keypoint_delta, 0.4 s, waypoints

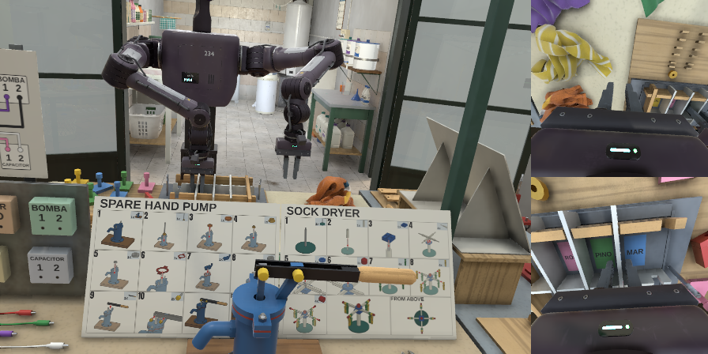R -201 597 1461, -1 100 0, -100 -1 -9, 21. L 121 471 1350, 0 100 0, -100 0 -10, 21. Base. Camera 664, 3 34 94, 100 -8 0

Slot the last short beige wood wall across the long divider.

R495470500508500500492500500 L499499501500501498500500498 B500500500
